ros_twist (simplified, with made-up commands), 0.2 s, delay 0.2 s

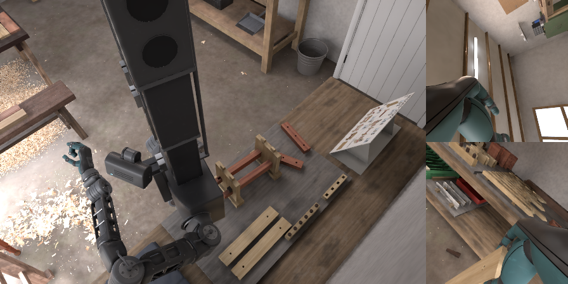R 4 -149 368, 0 -1 -100, -54 84 -1, 34, tips 15 14 124, 15 81 125, 6 45 62, -10 43 55. L 391 -264 1267, 69 -72 0, 64 61 -47, 22, tips 16 -21 124, 15 -72 125, 7 -43 74, -10 -40 66. Base. Camera 111 643 2323, -20 -53 -83, -90 43 -6

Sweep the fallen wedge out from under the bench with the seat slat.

right_twist: {linear: {x: -0.014, y: 0.056, z: -0.008}, angular: {x: 0.01, y: 0.01, z: 0.14}}
right_gripper: {position: 0.019}
right_thumb: {thumb_x: 0.000, thumb_y: 0.000, thumb_z: 0.000}
right_index: {index_x: 0.000, index_y: 0.000, index_z: 0.000}
right_middle: {middle_x: 0.000, middle_y: 0.000, middle_z: 0.000}
right_ring: {ring_x: 0.000, ring_y: 0.000, ring_z: 0.000}
left_twist: {linear: {x: 0.000, y: 0.000, z: 0.000}, angular: {x: 0.00, y: 0.00, z: 0.00}}
left_gripper: {position: 0.022}
left_thumb: {thumb_x: 0.000, thumb_y: 0.000, thumb_z: 0.000}
left_index: {index_x: 0.000, index_y: 0.000, index_z: 0.000}
left_middle: {middle_x: 0.000, middle_y: 0.000, middle_z: 0.000}
left_ring: {ring_x: 0.000, ring_y: 0.000, ring_z: 0.000}
cmd_vel: {linear: {x: 0.000, y: 0.000}, angular: {z: 0.00}}
